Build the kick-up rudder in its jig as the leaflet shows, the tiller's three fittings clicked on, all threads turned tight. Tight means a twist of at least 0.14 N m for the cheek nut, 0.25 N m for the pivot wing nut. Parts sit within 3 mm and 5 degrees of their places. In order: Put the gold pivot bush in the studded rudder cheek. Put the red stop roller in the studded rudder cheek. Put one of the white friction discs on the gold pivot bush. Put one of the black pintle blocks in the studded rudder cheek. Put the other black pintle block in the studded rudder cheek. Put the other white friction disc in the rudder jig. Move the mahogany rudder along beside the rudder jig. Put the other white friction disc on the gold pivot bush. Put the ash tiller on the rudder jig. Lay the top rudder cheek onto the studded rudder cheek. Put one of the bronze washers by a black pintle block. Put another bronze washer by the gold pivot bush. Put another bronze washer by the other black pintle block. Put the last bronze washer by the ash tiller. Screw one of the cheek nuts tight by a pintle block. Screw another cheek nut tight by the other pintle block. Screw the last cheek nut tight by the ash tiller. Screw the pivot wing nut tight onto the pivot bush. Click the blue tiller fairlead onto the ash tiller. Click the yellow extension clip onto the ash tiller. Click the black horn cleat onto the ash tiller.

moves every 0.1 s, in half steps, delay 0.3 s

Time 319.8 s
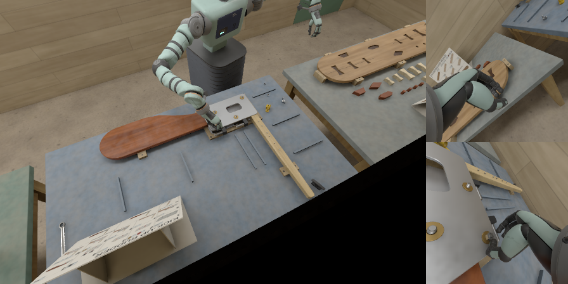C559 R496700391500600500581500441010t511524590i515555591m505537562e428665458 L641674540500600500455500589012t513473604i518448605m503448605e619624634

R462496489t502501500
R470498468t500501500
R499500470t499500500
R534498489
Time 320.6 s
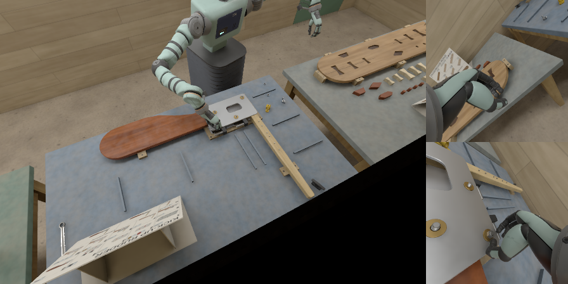C559 R496700391500600500581500441010t512523591i515555591m505537562e428665458 L641674540500600500455500589012t513473604i518448605m503448605e619624634

R462498489t502501499
R470498468
R499500470
R534498489t499500501
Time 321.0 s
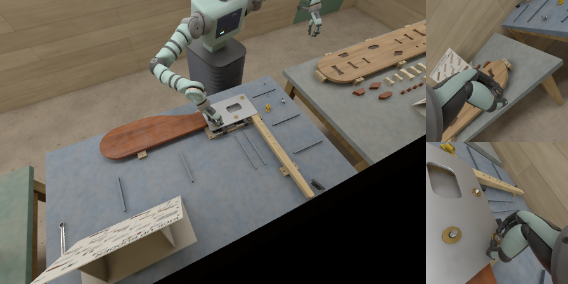C559 R494700396500600500581500441010t515524590i515556592m505537562e424664461 L641674541500600500454500589012t513473604i518448605m503448605e619624635

R542496516
R528494538
R499496536t504502499
R469496519t506503498
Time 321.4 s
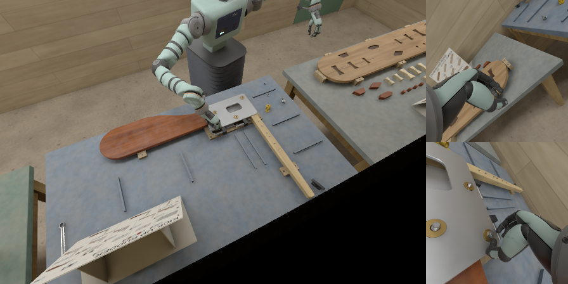C559 R496700391500600500581500441010t513523591i515555591m505537562e428665458 L641674540500600500455500589012t513473604i518448605m503448605e619624634

R460496490t502501499
R470498468
R501500469
R534498489
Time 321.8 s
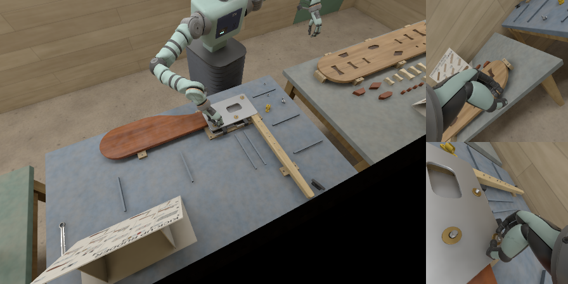C559 R494700396500600500581500441010t515524590i515556592m505537562e424663461 L641674540500600500454500589012t513473604i518448605m503448605e619624634

R541496518
R528496538
R499496536
R468496517t504503499
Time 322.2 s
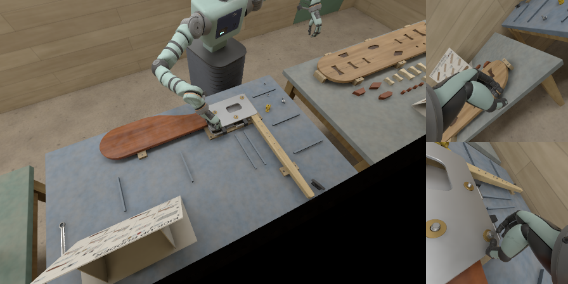C559 R496700391500600500581500441010t513523591i515555591m505537562e428665458 L641674540500600500455500589012t513473604i518448605m503448605e619624634

R460496490t501501500
R470498468
R501498469
R534498489
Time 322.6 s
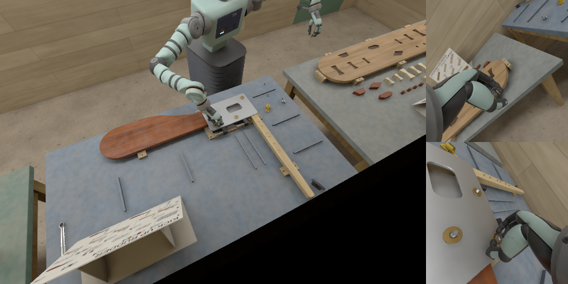C559 R494700396500600500581500441010t515524590i515556592m505537562e423663461 L641674540500600500454500589012t513473604i518448605m503448605e619624634

R541498518
R528496538
R499494536
R468496517t505503498
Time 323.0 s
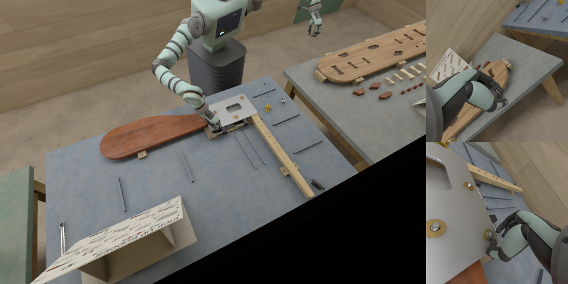C559 R496701391500600500581500441010t513523591i515555591m505537562e428665458 L641674540500600500455500589012t513473604i518448605m503448605e619624634

R460498490t501501499
R470498468
R502500471
R534498489
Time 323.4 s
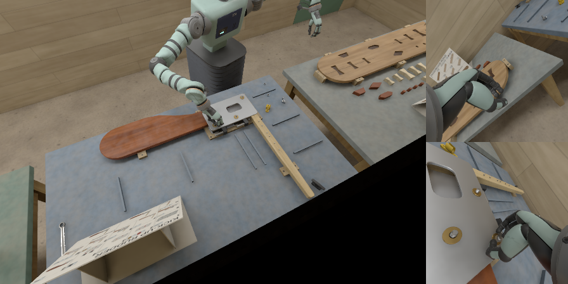C559 R494700396500600500581499441010t515524590i515556592m505537562e423663461 L641674540500600500454500589012t513473604i518448605m503448605e619624634

R541496517
R528496538
R500496538
R471496518t505502499
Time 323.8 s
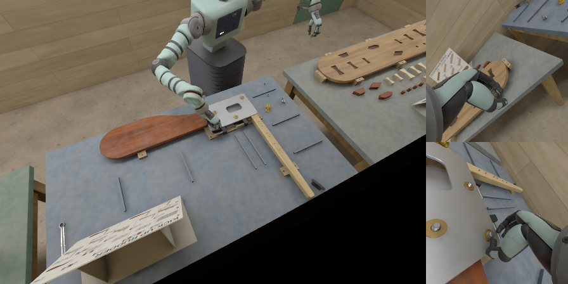C559 R496700391500600500581500441010t512523591i515555591m505537562e428664458 L641674540500600500455500589012t513473604i518448605m503448605e619624634

R459496488
R470498468t500501500
R502500471t499500500
R534498489
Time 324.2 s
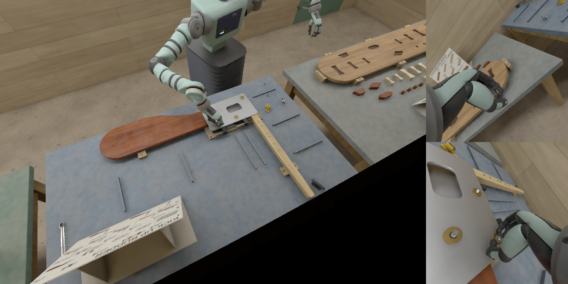C559 R494700396500600500581499441010t515524590i515556592m505537562e423663461 L641674540500600500454500589012t513473604i518448605m503448605e619624634

R541496517
R528496538t501501500
R499496536t506502500
R469496519t507503499
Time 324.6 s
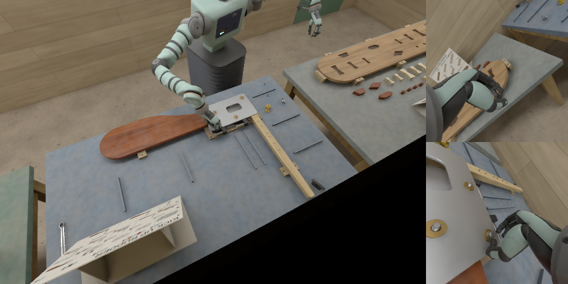C559 R496700391500600500581500441010t512523591i515555591m505537562e428664458 L641674540500600500455500589012t513473604i518448605m503448605e619624634

R460496490t502501499
R468498468i500499500
R486500474t499500500
R507498492
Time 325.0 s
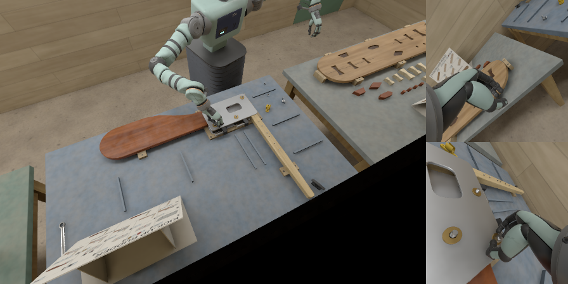C559 R494700396500600500581500441010t515524591i514557592m505537562e423662461 L641674540500600500454500589012t513473604i518448605m503448605e619624634

R516496506
R513496514
hold
R500496504
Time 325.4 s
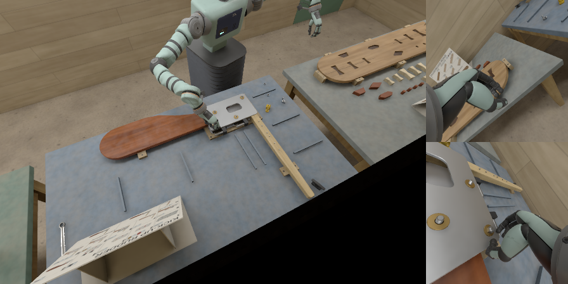C559 R493700392500600500581500441009t515524590i515555592m505537562e426663459 L641674540500600500455500589012t513473604i518448605m503448605e619624634

hold
R499498503500498500500
hold
hold
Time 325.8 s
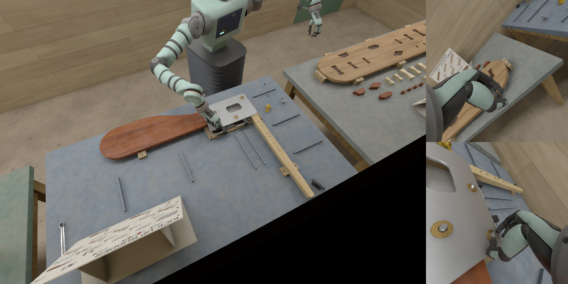C559 R494700393500600500581500441009t515524590i515555592m505537562e425663460 L641674540500600500455500589012t513473604i518448605m503448605e619624634

R503496503500484500500
R506496504500468500500
R508496503500462500500
R508496503500464500500
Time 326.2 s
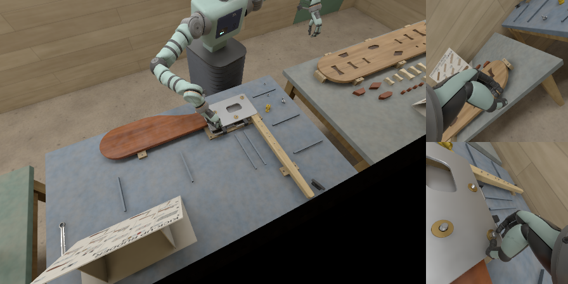C559 R494700393500600500584500446009t515524590i515555592m505537562e426664459 L641674540500600500455500589012t513473604i518448605m503448605e619624634

R504496505500478500500
R502496504500492500500
hold
hold
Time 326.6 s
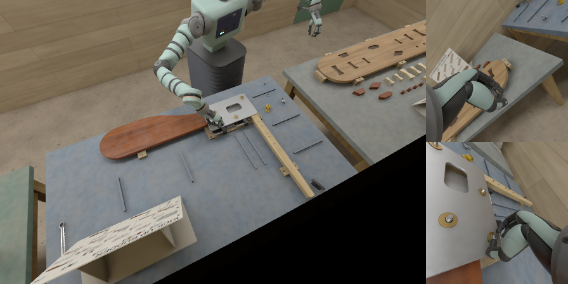C559 R496700394500600500594500467009t515524591i515555592m505537562e430666457 L641674540500600500455500589012t513473604i518448605m503448605e619624634

Rt500499500i500497500
Ri501495500
hold
Ri501495500
Ri500495500
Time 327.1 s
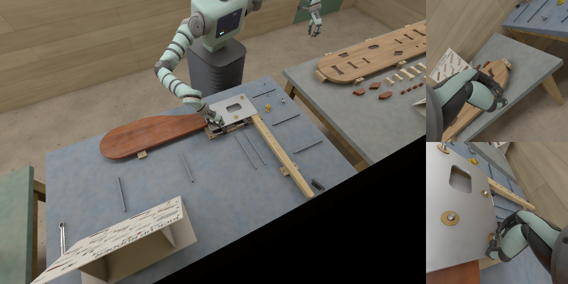C559 R496700394500600500595500469009t514523591i515553592m505537562e431666457 L641674540500600500455500589012t513473604i518448605m503448605e619624634

Ri500495500
Ri500495500
Rt500501499i500499499
Rt500508497i501494496m500500499
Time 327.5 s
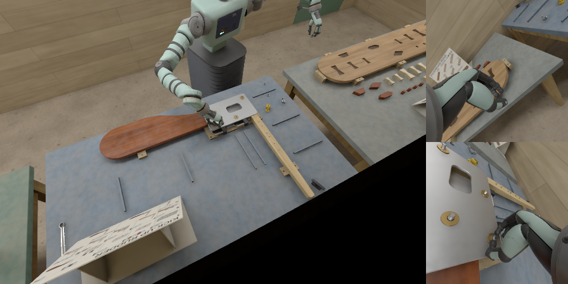C559 R496700394500600500595500468006t514522591i515546592m505537562e431666457 L641674540500600500455500589012t513473604i518448605m503448605e619624634

Rt501514494i502489492m500500497
Rt502518492i503486490
Ri503485489m500500497
Rt502518490i503483488m500500497
hold
Rm500500497
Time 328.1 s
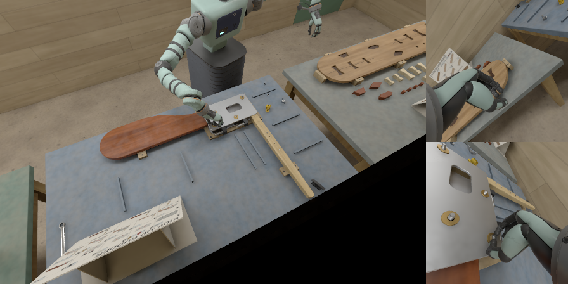C559 R496700394500600500595500468004t514525591i516546592m505537559e431666457 L641674540500600500455500589012t513473604i518448605m503448605e619624634

hold
hold
Rm500500498
R498500501500502500500
